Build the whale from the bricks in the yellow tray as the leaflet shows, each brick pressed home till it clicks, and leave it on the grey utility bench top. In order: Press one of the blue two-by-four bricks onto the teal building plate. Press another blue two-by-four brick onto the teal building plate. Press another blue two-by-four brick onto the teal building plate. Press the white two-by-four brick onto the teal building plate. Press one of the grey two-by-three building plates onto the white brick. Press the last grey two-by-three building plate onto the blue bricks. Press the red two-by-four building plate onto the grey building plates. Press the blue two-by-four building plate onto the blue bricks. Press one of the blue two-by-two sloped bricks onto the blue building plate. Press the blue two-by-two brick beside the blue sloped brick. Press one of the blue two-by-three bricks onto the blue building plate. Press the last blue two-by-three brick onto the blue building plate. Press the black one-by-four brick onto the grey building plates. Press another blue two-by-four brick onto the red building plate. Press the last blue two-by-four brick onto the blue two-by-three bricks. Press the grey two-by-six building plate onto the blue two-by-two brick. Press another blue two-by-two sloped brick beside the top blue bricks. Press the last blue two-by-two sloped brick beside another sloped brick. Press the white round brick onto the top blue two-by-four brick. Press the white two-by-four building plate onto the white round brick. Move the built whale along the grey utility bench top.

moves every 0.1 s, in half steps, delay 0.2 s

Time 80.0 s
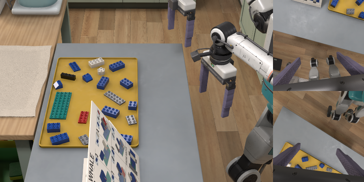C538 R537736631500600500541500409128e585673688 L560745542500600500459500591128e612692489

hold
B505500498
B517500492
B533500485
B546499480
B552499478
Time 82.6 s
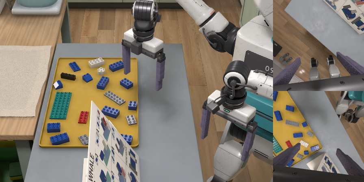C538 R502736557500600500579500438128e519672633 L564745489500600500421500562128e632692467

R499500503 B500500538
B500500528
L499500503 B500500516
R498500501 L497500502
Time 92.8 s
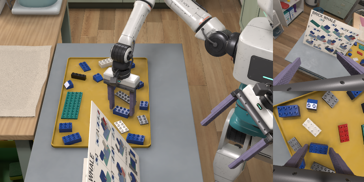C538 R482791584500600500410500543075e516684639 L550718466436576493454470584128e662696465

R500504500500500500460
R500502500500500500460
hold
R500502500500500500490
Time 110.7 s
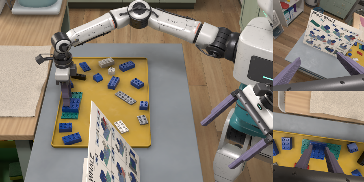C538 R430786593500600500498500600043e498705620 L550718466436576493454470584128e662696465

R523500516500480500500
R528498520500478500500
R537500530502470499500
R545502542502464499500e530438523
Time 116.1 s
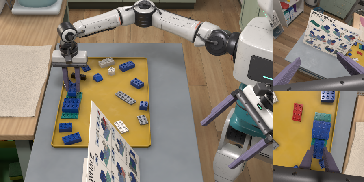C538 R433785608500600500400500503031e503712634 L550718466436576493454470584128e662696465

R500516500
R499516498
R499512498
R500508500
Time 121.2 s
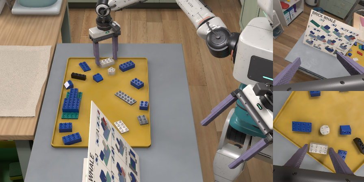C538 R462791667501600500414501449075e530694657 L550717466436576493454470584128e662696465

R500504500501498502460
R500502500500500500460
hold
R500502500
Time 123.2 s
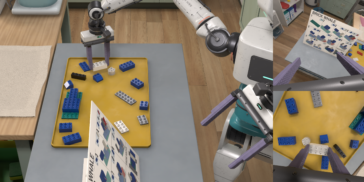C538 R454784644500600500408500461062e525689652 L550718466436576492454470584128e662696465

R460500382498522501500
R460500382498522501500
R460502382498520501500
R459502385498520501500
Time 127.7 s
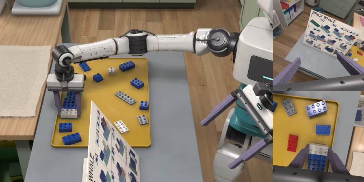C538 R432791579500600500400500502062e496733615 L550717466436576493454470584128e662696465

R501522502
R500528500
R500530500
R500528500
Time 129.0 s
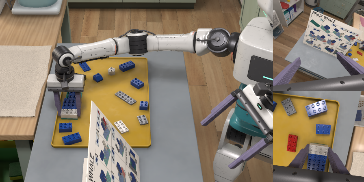C538 R432792579500600500400500502062e497733616 L550717466436576493454470584128e662696465

R499498496
R499502496
R499504498
R500508500
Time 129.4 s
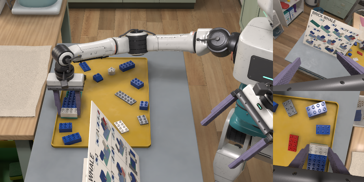C538 R432790578500600501400500502062e496733615 L550717466436576493454470584128e662696465

R500510500
R500512500
R502516499
R502522499
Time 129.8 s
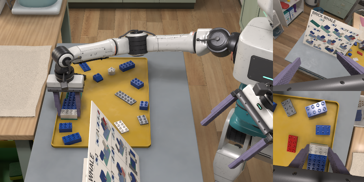C538 R432792578500600500400500502062e496734615 L550717466436576493454470584128e662696465

R502528499
R500530500
R500528500
R502516499
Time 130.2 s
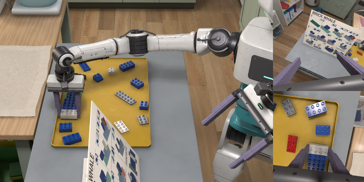C538 R432792578500600500400500502062e496734615 L550717466435576493455470584128e662696465

R502504499
R502500499
hold
hold
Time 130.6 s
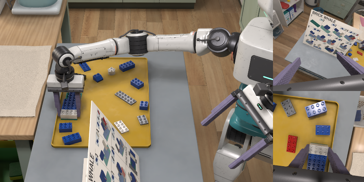C538 R432792578500600500400500502062e496733615 L550718466436576493454470584128e662696465

hold
R500494500
R500488500
R499490498
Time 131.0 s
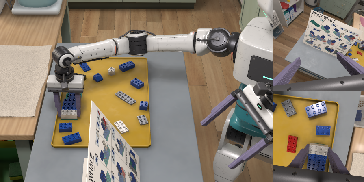C538 R432791578500600500400500502062e496734615 L550717466436576493454470584128e662696465

R499496496
R501502497
R500506500
R500508500
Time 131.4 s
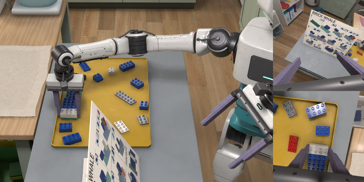C538 R432790577500600500400500502062e496733614 L550717466436576493454470584128e662696465

R500508500
R500512500
R500516500
R500522500
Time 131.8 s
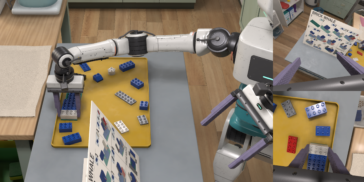C538 R432792577500600500400500502062e496734614 L550717466436576493454470584128e662696465

R500528500
R500530500
R500528500
R500516500
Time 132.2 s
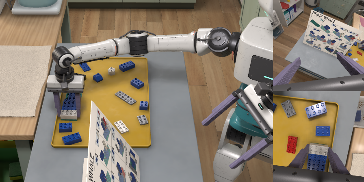C538 R432792577500600500400500502062e496734614 L551717466435576493455470584128e662696465

R500504500
R500500500
hold
hold
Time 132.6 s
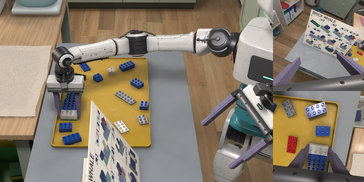C538 R432792577500600500400500502062e496734615 L550718466436576493454470584128e662696465

hold
R500500500500500500510
R500500500500500500507
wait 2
R500498500
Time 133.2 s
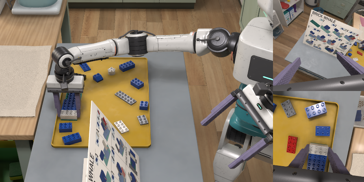C538 R432792577500600500400500502062e496734614 L550717466436576493454470584128e662696465

R500488500
R500476500
R503474501
R510480501500504500476
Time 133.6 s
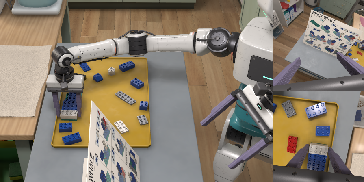C538 R432790577500600500400500502069e496733614 L550717466436576493454470584128e662696465

R536490500500520500500
R567498499498538501500
R593498495498550501500
R613498492499556498500e534368573
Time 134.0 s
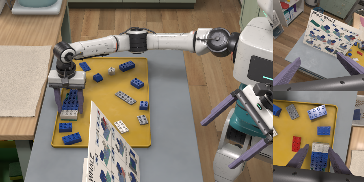C538 R435786577500600500400500509069e497731619 L550718466436576493454470584128e662696465

R625500493498562497500e539372551
R632504496498568497500e544396540
R635504497498570497500
R635504497496570498500
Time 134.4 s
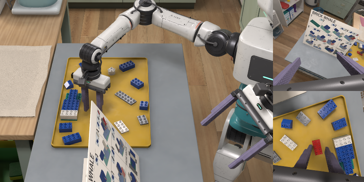C538 R459786576498600501413498548045e504706635 L550718466436576493454470584128e662696465

R630502497496568498500
R625502496498566497500
R595502494501550497500
R557502498501530497500
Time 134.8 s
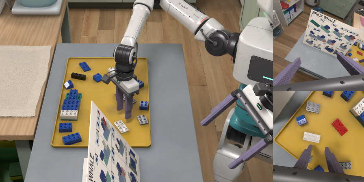C538 R488787575499600500449499586045e513690640 L550718466436576493454470584128e662696465

R526502499498514497500
hold
R502500499
R501500497500500500500
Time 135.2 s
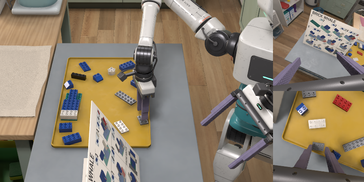C538 R502787575500600500473500596045e516686640 L550718466436576493454470584128e662696465

hold
hold
R498512501500498500500
R498522501500496500500
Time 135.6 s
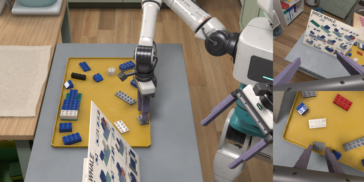C538 R503787574500600500473500596045e516686640 L550717466436576493454470584128e662696465

R500524500
R500520500
R500512500
R500508500500500500460
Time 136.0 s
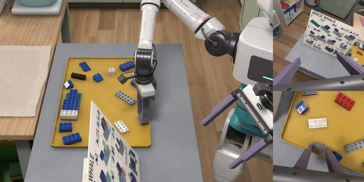C538 R502791575500600500472500596045e515687639 L550718466436576493454470584128e662696465

R500506500500500500460
R500502500500500500460
R500500500
hold
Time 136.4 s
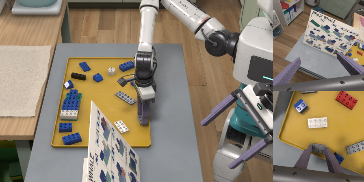C538 R502793575500600500472500596045e514688639 L550718466436576493454470584128e662696465

R500500500500500500490
R500500500500500500490
R500500500500500500490
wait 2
R498484501500502500500
R491466501500506500500
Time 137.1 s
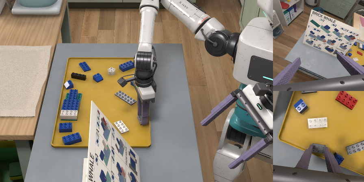C538 R502793575500600500472500596040e514688639 L550717466436576493454470584128e662696465

R466458503500524500500
R438462508500544500500
R410476512500564500500
R390492516500578500500
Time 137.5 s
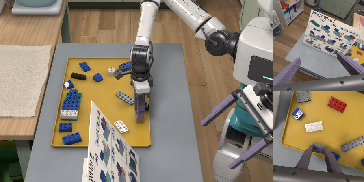C538 R497786575500600500485500599040e516686640 L550717466436576493454470584128e662696465

R381502517500582500500
R381502517501582502500e467536479
R381500517502582503500
R385500515502580503500
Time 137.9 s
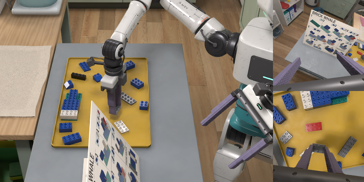C538 R473784579501600499543500590040e513688637 L550718466436576492454470584128e662696465

R407502512501564502500
R432502510501548502500
R442500507501540504500
R444500506502538503500
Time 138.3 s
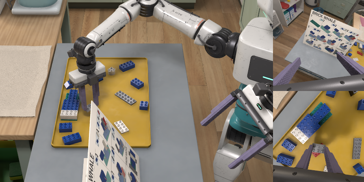C538 R450784582502600500584499555040e505699632 L550718466436576492454470584128e662696465

R448502508501536502500
R455504511500532500500
R457498507501530502500
R457498504501530502500e488468446
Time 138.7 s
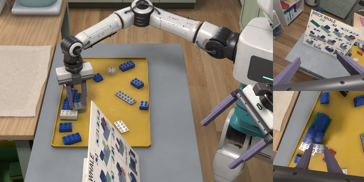C538 R439784584501600500596499529040e500707627 L550718466436576492454470584128e662696465

R456500503499528503500e487472441
R460500505499526503500
R467500505500522500500
R481500501500512500500
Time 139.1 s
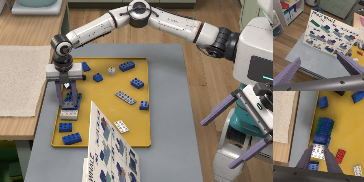C538 R429784585500600500600500506040e497702615 L550718466436576492454470584128e662696465

R494500499
hold
hold
hold
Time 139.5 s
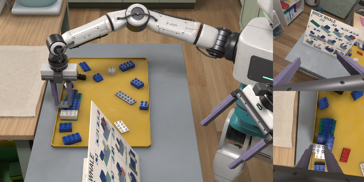C538 R426784585500600500600500499040e496703609 L550718466436576492454470584128e662696465

hold
R500504500
R498508501
R498508501
R499508498
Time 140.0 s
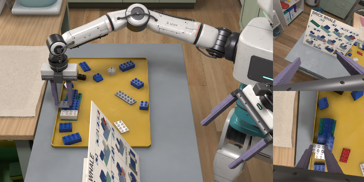C538 R426784585500600500600500499040e496703609 L550717466436576493454470584128e662696465

R502508499
R500508500
R500512500
R500516500
